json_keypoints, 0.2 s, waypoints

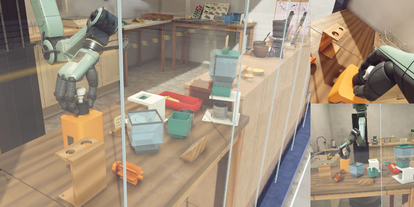R 487 -299 151, 0 0 -100, -29 -96 1, 38, tips 19 27 149, 28 84 150, 5 84 150, -16 79 145. Camera 1003 -984 490, -35 86 -37, 92 38 1
{"arm": {"points": [487.4, -298.3, 270.5, 495.5, -271.0, 150.4, 478.4, -326.6, 150.7], "thumb": [19.1, 26.9, 148.7], "index": [28.0, 84.3, 150.1], "middle": [4.9, 84.2, 149.9], "ring": [-15.7, 78.6, 145.4]}}

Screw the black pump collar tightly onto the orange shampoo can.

{"arm": {"points": [486.5, -298.5, 270.3, 492.5, -270.5, 150.2, 479.8, -327.6, 150.5], "thumb": [19.2, 27.0, 148.1], "index": [27.1, 85.2, 150.0], "middle": [4.9, 84.4, 149.8], "ring": [-15.7, 79.5, 145.4]}}
